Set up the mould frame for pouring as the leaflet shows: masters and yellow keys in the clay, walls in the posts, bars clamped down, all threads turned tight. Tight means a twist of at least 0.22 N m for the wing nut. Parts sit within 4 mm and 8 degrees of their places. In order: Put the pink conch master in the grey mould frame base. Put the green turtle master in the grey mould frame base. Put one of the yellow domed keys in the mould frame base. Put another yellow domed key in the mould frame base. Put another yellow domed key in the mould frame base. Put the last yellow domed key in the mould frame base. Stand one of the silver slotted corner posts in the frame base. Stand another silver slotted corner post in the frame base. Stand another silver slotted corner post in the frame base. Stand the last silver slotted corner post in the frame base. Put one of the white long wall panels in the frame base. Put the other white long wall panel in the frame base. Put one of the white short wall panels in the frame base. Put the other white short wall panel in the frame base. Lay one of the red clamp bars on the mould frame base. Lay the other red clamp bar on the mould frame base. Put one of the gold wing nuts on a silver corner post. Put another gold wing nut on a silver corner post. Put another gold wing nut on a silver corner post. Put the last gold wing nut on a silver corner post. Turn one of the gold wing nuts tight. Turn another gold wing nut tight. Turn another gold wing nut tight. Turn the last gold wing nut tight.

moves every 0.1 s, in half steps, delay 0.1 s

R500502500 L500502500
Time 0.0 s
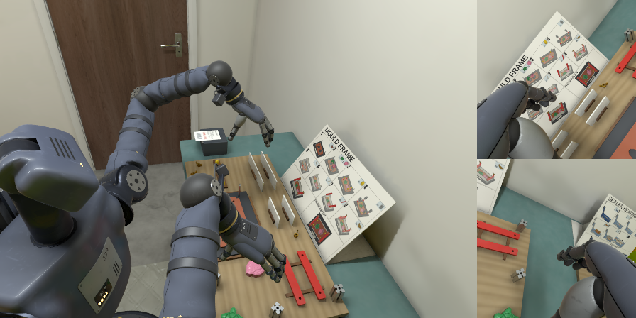C538 R517641343500600500599500485096t515488623i521606624m504606625r487607622l472604602e487608267 L518630442500600500401500515096t515512623i521394624m504394625r487393622l472396602e431621477

B500500497
B500500490
B500500479
R499502496 B500500468
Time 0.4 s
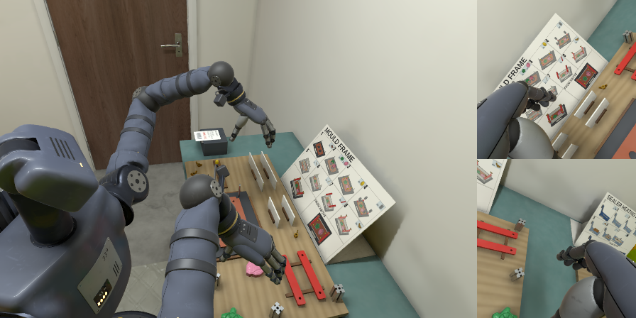C538 R517641340500600500598500483096t515488623i521606624m504606625r487607622l472604602e484608265 L521630439500600500402500518096t515512623i521394624m504394625r487393622l472396602e434621476

L499502496 B500500458
L499502496 B500500450
L500502497 B500500442
B500500435
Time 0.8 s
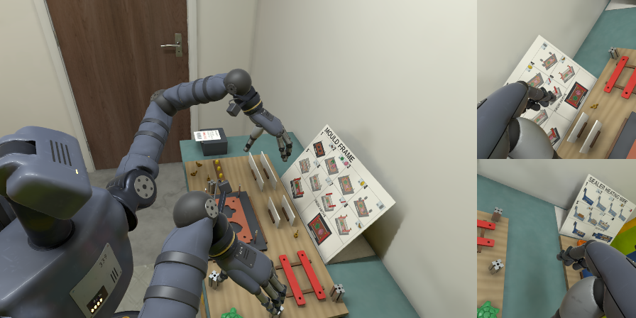C538 R515641324500600500595500468096t515488623i521606624m504606625r487607622l472604602e472608254 L533630421500600500405500532096t515512623i521394624m504394625r487393622l472396602e453621470

R500502497 B500500429
B500500425
L499502498 B500500422
L499502498 B500500420
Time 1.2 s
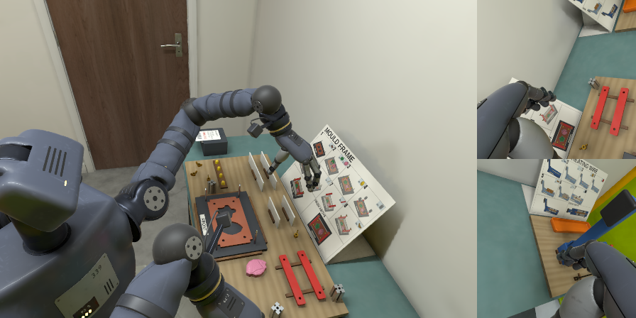C538 R507641300500600500585500448096t515488623i521606624m504606625r487607622l472604602e450608242 L547630391500600500415500552096t515512623i521394624m504394625r487393622l472396602e480620457

B500500419
B500500420
B500500423
B500500427
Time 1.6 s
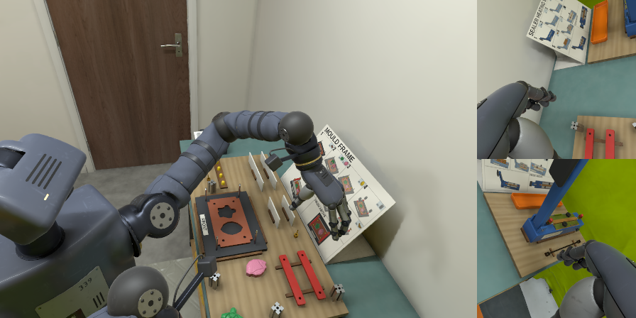C538 R494641277500600500571500429096t515488623i521606624m504606625r487607622l472604602e424608234 L554630356500600500429500571096t515512623i521394624m504394625r487393622l472396602e505620436

B500500432
B500500438
B500500446
B500500455
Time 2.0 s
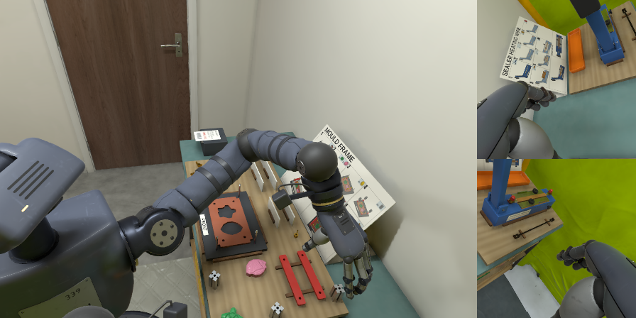C538 R479641262500600500556500417096t515488623i521606624m504606625r487607622l472604602e403608233 L554630328500600500444500583096t515512623i521394624m504394625r487393622l472396602e520620416

L500502503 B500500464
B500500473
R502502503 L501502504 B500500484
B499500494
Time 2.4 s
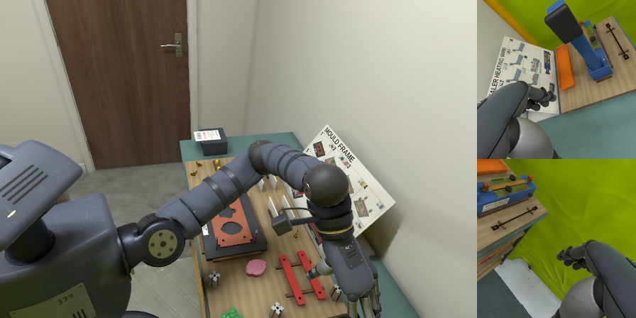C538 R472641256500600500549500413096t515488623i521606624m504606625r487607622l472604602e393608234 L552630316500600500451500587096t515512623i521394624m504394625r487393622l472396602e526620406

L501504504 B492500500
B479500501
B465500501
B454500501
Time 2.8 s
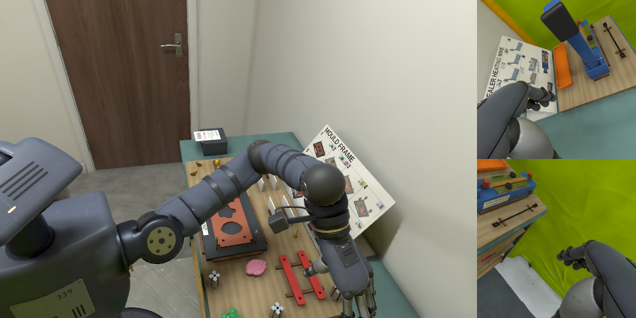C538 R469642262500600500549501413096t515488623i521606624m504606625r487607622l472604602e389608241 L548631322500600500451500587096t515512623i521394624m504394625r487393622l472396602e522621413

B445500501
B440500500
B439500500
B442500501
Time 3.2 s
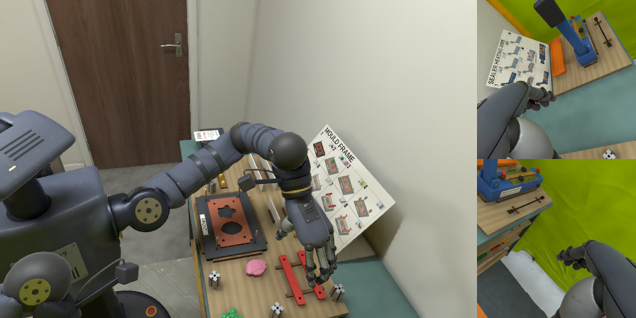C538 R456641285500600500549500413096t515488623i521606624m504606625r487607622l472604602e377608263 L536630345500600500451500587096t515512623i521394624m504394625r487393622l472396602e509621435

B447500501
L500502497 B456500500
B468500500
B482500500
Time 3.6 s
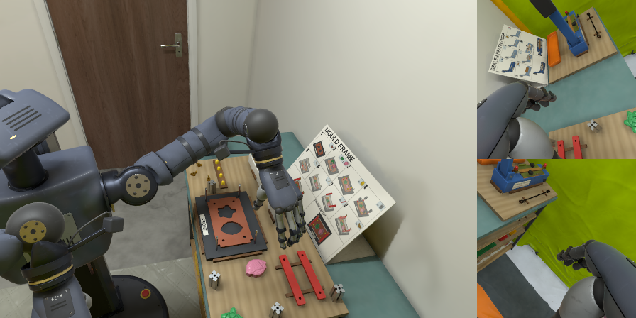C538 R446641303500600499549499413096t515488623i521606624m504606625r487607622l472604602e368608280 L526630363501600499451501587096t515512623i521394624m504394625r487393622l472396602e500621452

B494500502
B500500506
R502504496 B501500514
B501500523
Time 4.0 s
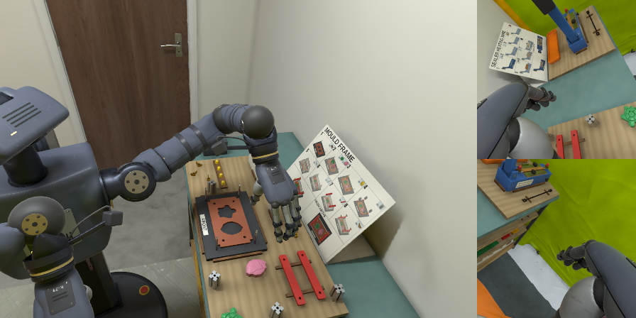C538 R448641304500600500550500414096t515488623i521606624m504606625r487607622l472604602e369608281 L526630365500600500450500586096t515512623i521394624m504394625r487393622l472396602e498621456

L499500508 B500500531
L499502506 B500500538
R501502502 B500500545
B500500552
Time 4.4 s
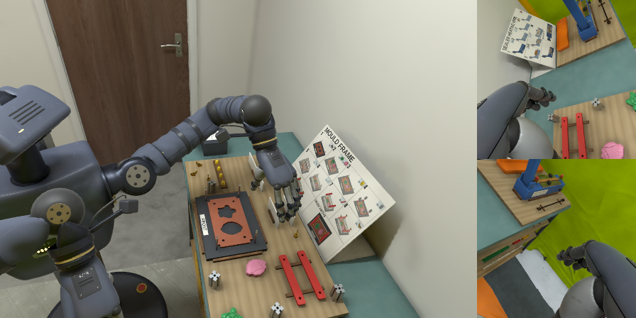C538 R457641313500600500560500420096t515488623i521606624m504606625r487607622l472604602e382608280 L528630383500600500440500580096t515512623i521394624m504394625r487393622l472396602e490621468

B500500558
R500502503 L498502504 B500500564
B500500568
L500502503 B500500573
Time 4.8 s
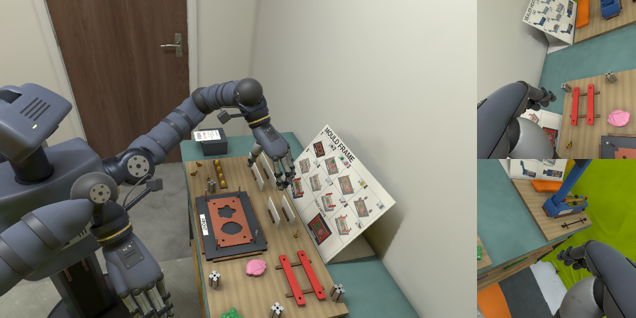C538 R471641329500600500574500432096t515488623i521606624m504606625r487607622l472604602e403608283 L527630411500600500426500568096t515512623i521394624m504394625r487393622l472396602e474621488

R500502500 B500500576
B500500579
B500500581
B500500584
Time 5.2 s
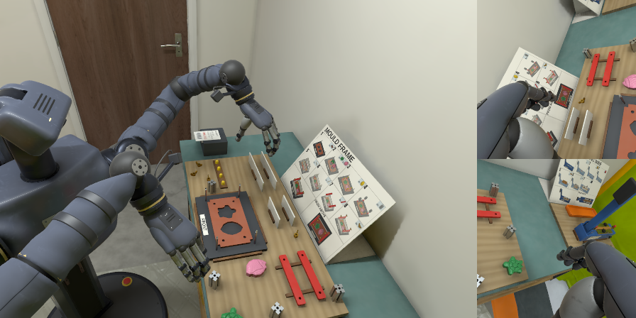C538 R483641352500600500588500452096t515488623i521606624m504606625r487607622l472604602e428608291 L519630445500600500412500548096t515512623i521394624m504394625r487393622l472396602e449621507

B500500584
B500500584
B500500583
B500500581
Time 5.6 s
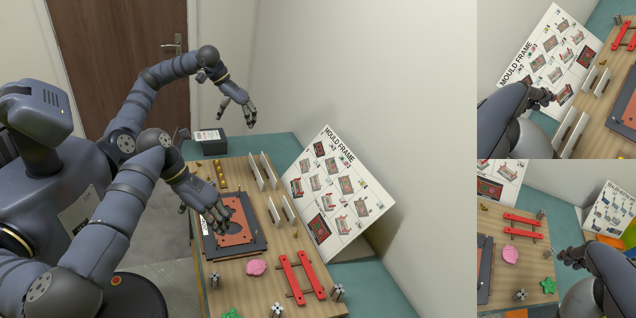C538 R490641379500600500597500475096t515488623i521606624m504606625r487607622l472604602e452608307 L501630478500600500403500525096t515512623i521394624m504394625r487393622l472396602e418621521

B500500578
B500500575
B500500571
B500500567
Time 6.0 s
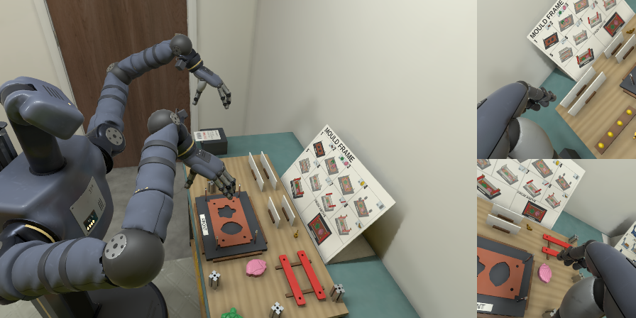C538 R490641404500600500600500498096t515488623i521606624m504606625r487607622l472604602e469608325 L478630503500600500400500502096t515512623i521394624m504394625r487393622l472396602e387621526

B500500562
B500500555
B500500548
R500502497 L500502497 B500500542
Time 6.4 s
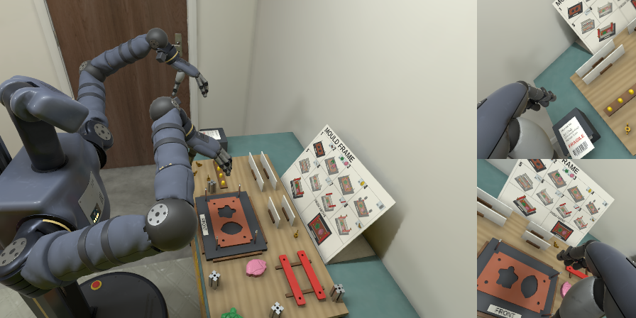C538 R486641423500600500599500515096t515488623i521606624m504606625r487607622l472604602e479608341 L458630518500600500401500485096t515512623i521394624m504394625r487393622l472396602e365621525

B500500535
L502502499 B500500527
B500500519
B500500512
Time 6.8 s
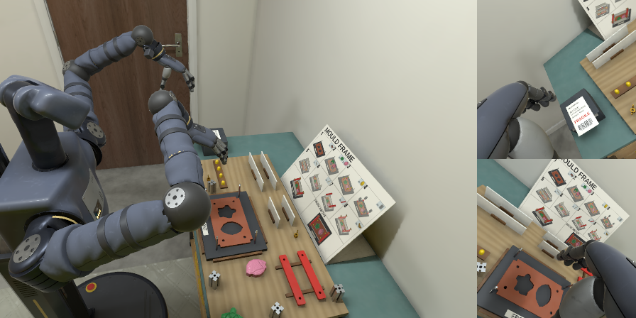C538 R483641432500600500597500523096t515488623i521606624m504606625r487607622l472604602e483608350 L447630524500600500403500477096t515512623i521394624m504394625r487393622l472396602e353621523

R502502496 L502502496
hold
hold
hold
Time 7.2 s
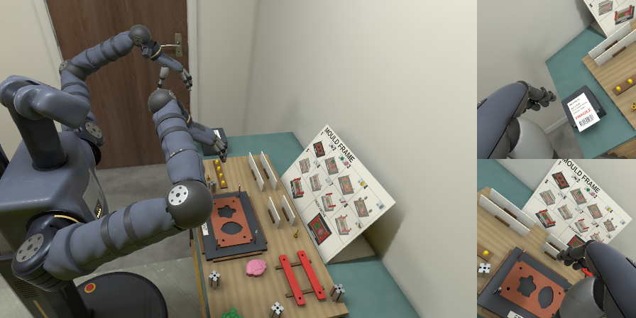C538 R483641432500600500597500524096t515488623i521606624m504606625r487607622l472604602e484608350 L446630524500600500403500476096t515512623i521394624m504394625r487393622l472396602e352621523

L498504501
hold
R500502500
hold
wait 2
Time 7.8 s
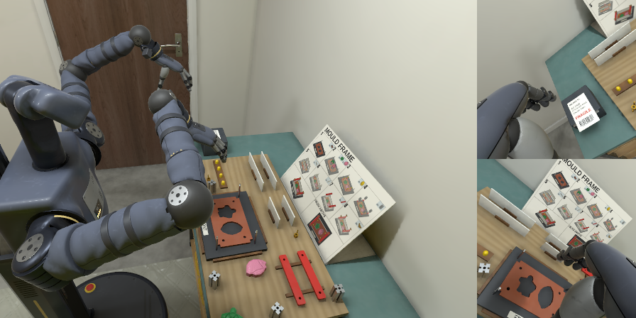C538 R483641432500600500597500524096t515488623i521606624m504606625r487607622l472604602e484608350 L446630525500600500403500476096t515512623i521394624m504394625r487393622l472396602e352621523

R500498500 L500498500
R500486500e500482500 L500486500e500480500
R499472498e500466500 L499472498e500466500
R499460498e499454498 L499460498e500456500
R499452498e497450500 L499452498e500448497
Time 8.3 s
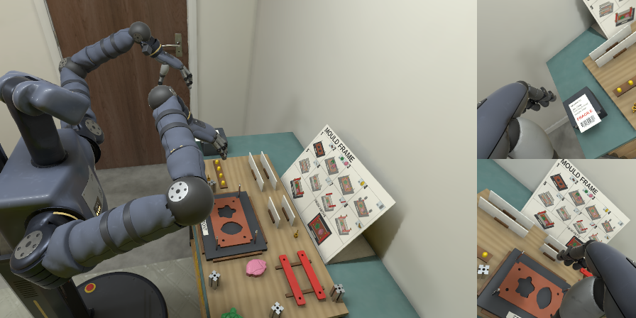C538 R483636432500600500597500524096t515488623i521606624m504606625r487607622l472604602e484602350 L446626525500600500403500476096t515512623i521394624m504394625r487393622l472396602e352615523

R500444500e496448501 L500446500e502442496
R500452500e496452501 L500452500e500448497
R500464500e500458500 L500464500e500458500
R500464500e500458500 L498464501e500458500
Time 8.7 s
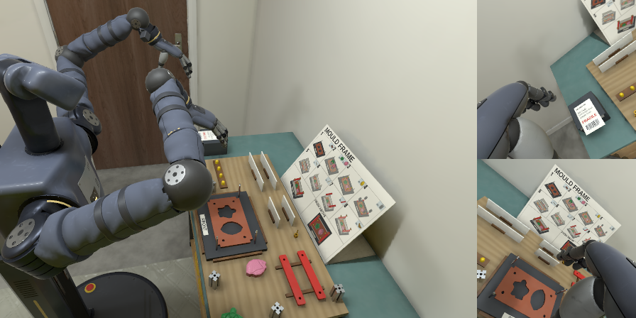C538 R483625432500600500597500524096t515488623i521606624m504606625r487607622l472604602e483592351 L446614524500600500403500476096t515512623i521394624m504394625r487393622l472396602e352604523

R500460500e499456498 L500458500e499454498
R500460500e499456498 L499460498e500454497
R499462498e500458500 L499464498e500458500
R499460498e500456500 L500462500e500456500
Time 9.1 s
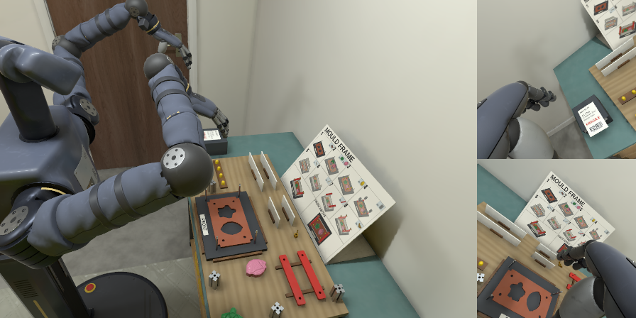C538 R483616432500600500597500524096t515488623i521606624m504606625r487607622l472604602e483583351 L446605524500600500403500476096t515512623i521394624m504394625r487393622l472396602e352596523

R500464500e500456500 L500462500e500456500
R500472500e502460499 L500472500e498464501
R502486499e502476499 L499488498e498478501
R502498499 L499498498
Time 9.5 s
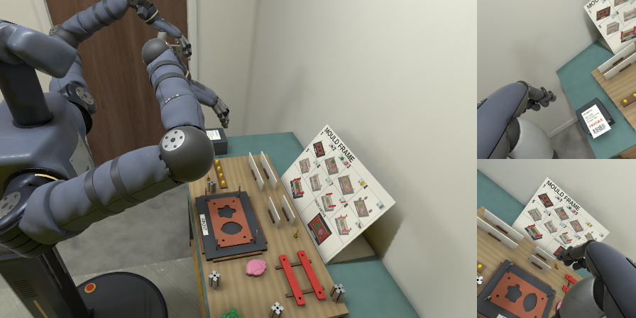C538 R483609432500600500597500524096t515488623i521606624m504606625r487607622l472604602e484576350 L446598525500600500403500476096t515512623i521394624m504394625r487393622l472396602e352589523

hold
hold
hold
hold
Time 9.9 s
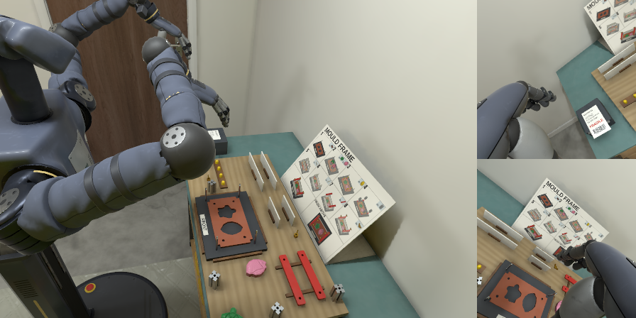C538 R483609432500600500597500524096t515488623i521606624m504606625r487607622l472604602e484576350 L446598524500600500403500476096t515512623i521394624m504394625r487393622l472396602e352589523

hold
Ri501500500r500489501l500498501 L500502500
Ri502500500m501500500r500458494l502476507
Ri502500500m502500500r502437467l506446496
Rm502500500r503449447l507439468
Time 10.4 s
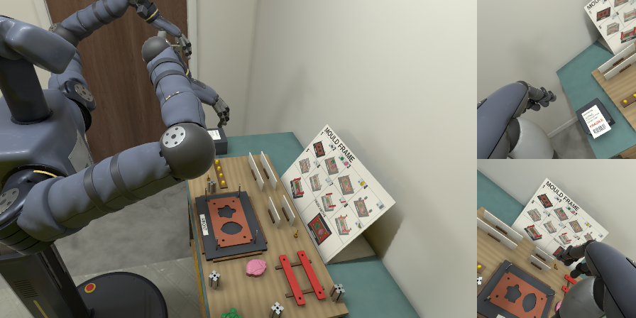C538 R483609432500600500597500524096t515488623i523605624m505606625r488563614l474577609e484576350 L446598525500600500403500476096t515512623i521394624m504394625r487393622l472396602e352589523

Rr502477457l505461455
Rl501489465
Rr500500496l500501484
Rr500500498l500501494
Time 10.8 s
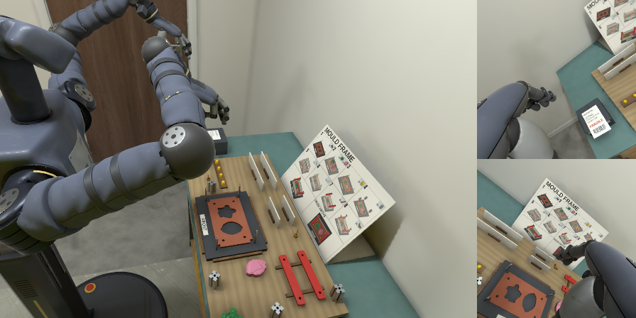C538 R483609432500600500597500524096t515488623i523606624m506606625r490540571l478539563e484576350 L446598525500600500403500476096t515512623i521394624m504394625r487393622l472396602e352589523

R498502501r500501495l501500497
R496506501502500503500r500501496
R491512504506500511500r500500498e502504493
R486516508509502518500r500500499e504506492
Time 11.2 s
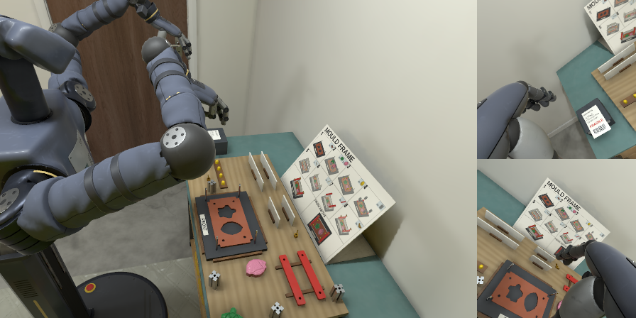C538 R482610433497600502597503524096t515488623i523606624m506606625r490540567l479539560e484576350 L446598525500600500403500476096t515512623i521394624m504394625r487393622l472396602e352589523

R480520510513502528500e506510488
R472524513517504535500e510516483
R465526514520506543500e510520483
R458522517523510550500e512522479
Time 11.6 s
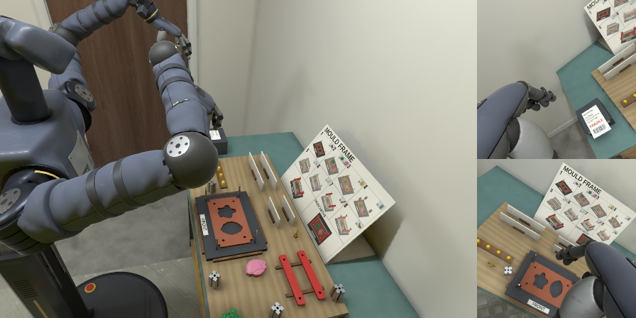C538 R475614436472595514594524523096t515488623i523606624m506606625r490540566l479539560e486580347 L446598525500600500403500476096t515512623i521394624m504394625r487393622l472396602e352589523

R453516521526514558500e512526476
R448504521528518564500e512530473
R448494521528522574500e513534470
R453478523527526582500e513536468
